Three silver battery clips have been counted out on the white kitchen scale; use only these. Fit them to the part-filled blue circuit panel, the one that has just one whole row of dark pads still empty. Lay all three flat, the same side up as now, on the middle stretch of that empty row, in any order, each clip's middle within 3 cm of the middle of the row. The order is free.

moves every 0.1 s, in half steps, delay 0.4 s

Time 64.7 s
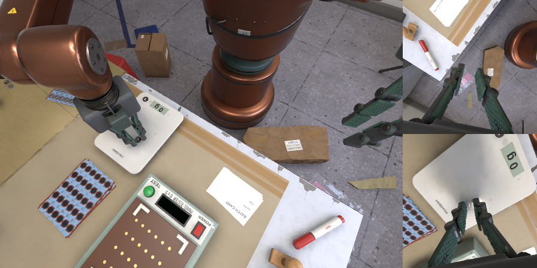C565 R454614299500600500579500561017e440544386 L563571284496600503520498598026e637540323

R407488603502476498500
R407492603500478498500
R407496603502478500500
R407498603502478500500
R405500603502476500500e441494600
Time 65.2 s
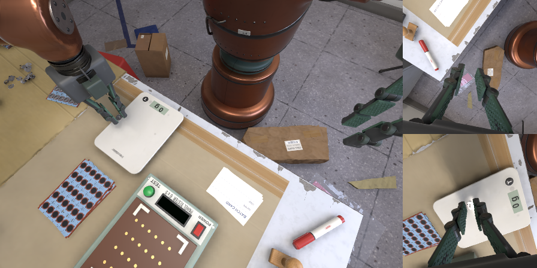C565 R438609316500600499569501573017e425536400 L563571284496600503520498598026e637540323

R407502603502476500500e449496603
R407504603502476500500e453498605
R407508603502478500500e459502604
R407512601502478498500
R407516601502478500500
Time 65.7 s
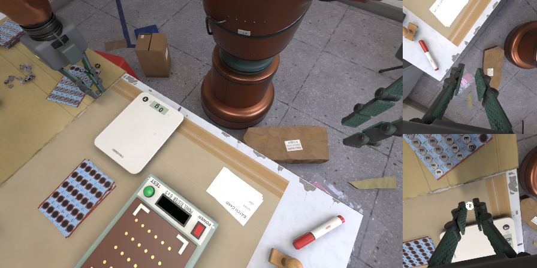C565 R419608336500600499556501583017e410535421 L563571284496600503520498598026e637540323

R409520600502478500500
R419524589502476500500
R432526574500478500500
R451530552500480500500
R470530535500484500500
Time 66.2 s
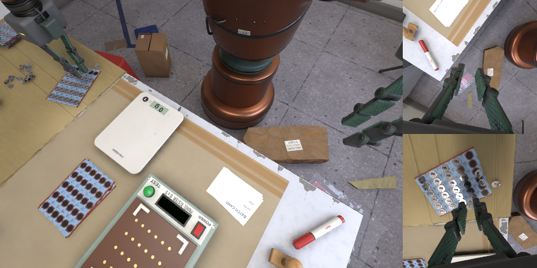C565 R400611357500600499542501591017e401535442 L563571284496600503520498598026e637540323

R486522518
R493512509502494500500
hold
R500500502
hold
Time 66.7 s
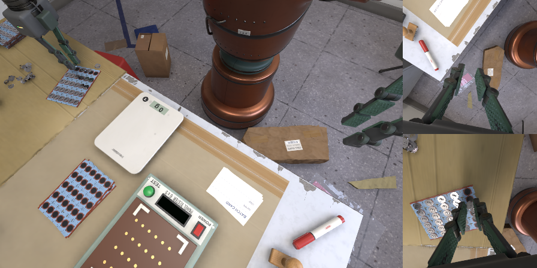C565 R388616369500600499528501596017e397539455 L563571284496600503520498598026e637540323

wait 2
R502506500
R502514500
R502520500
R502518500
R500512500
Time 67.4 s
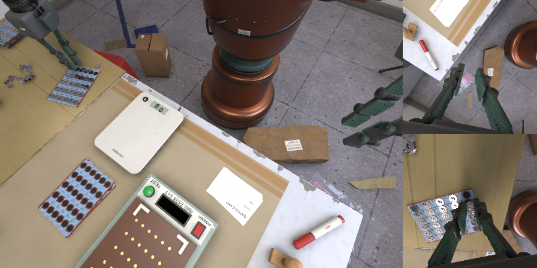C565 R388617370500600500527500596017e397540456 L563571284496600503520498598026e637540323

hold
hold
hold
R500498500500500500505
hold
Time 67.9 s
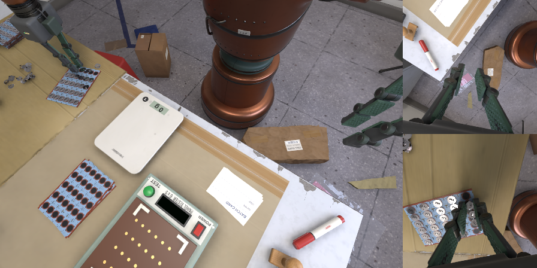C565 R388620370500600500527500596017e397541456 L563571284496600503520498598026e637540323

hold
hold
R502498502
R502490502e504488500
R502478502
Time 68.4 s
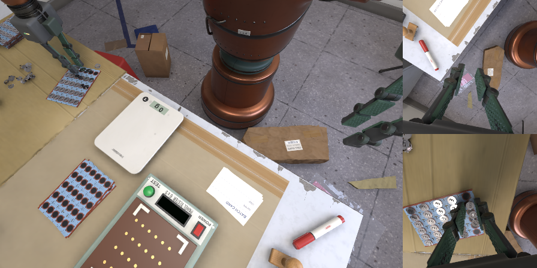C565 R388621370500600500527500596022e397541455 L563571284496600503520498598026e637540323

R500460500
R500446500
R500436500
R500434500
R502450500
hold
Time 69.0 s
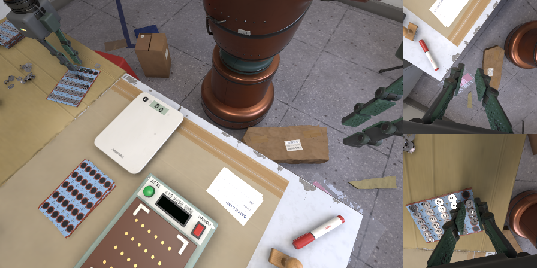C565 R388617370500600500527500596022e397539456 L563571284496600503520498598026e637540323

hold
hold
R500474500500500500540
R500448502500500500540
R500418500500500500540
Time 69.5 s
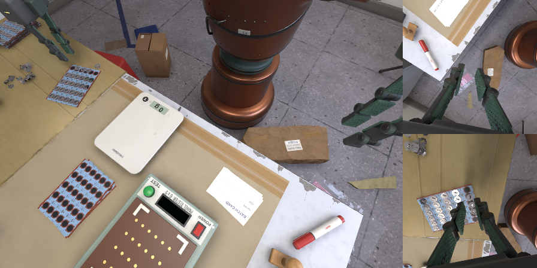C565 R388607370500600500527500596022e398536456 L563571284496600503520498598026e637540323

R500404502500500500540
R500400500500500500540e515466496
R502404500500500500540
R502420502500500500540
R502438500500500500540
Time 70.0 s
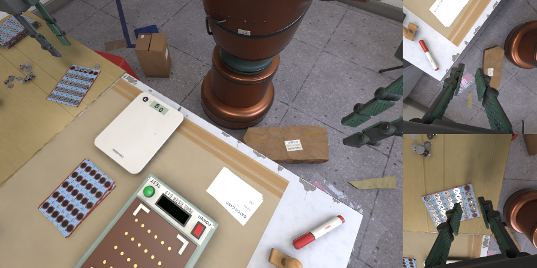C565 R388601370500600500527500596038e399534456 L563571284496600503520498598026e637540323

R500462502500500500540
R500482500500500500540
R500494500500500500540
R500498500502500500538
R500500502
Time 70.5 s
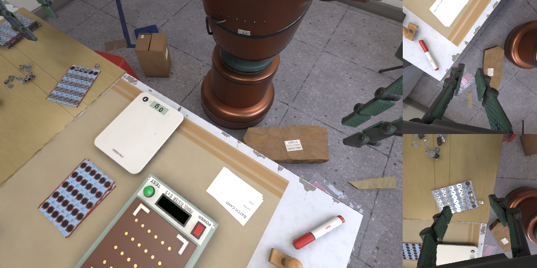C565 R388582370500600499527500596087e401529456 L563571284496600503520498598026e637540323

hold
hold
hold
hold
hold
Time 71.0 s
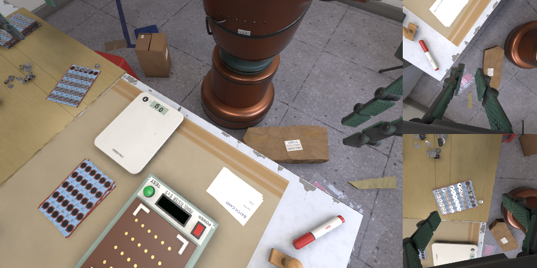C565 R388580370500600500527500596127e402528455 L563571284496600503520498598026e637540323

R500500502
hold
hold
hold
hold
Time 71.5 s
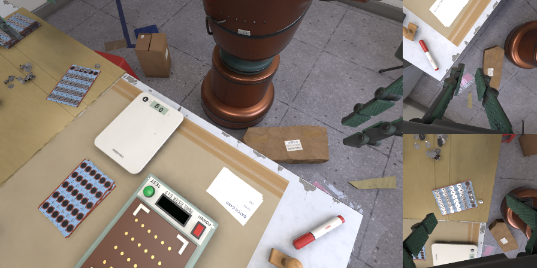C565 R388581370500600500527500596138e402528455 L563571284496600503520498598026e637540323

hold
hold
hold
hold
hold
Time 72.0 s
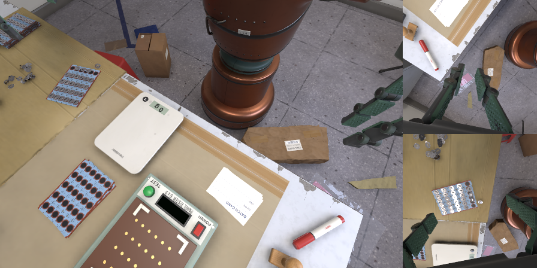C565 R388581370500600500527500596138e402528455 L563571284496600503520498598026e637540323

done
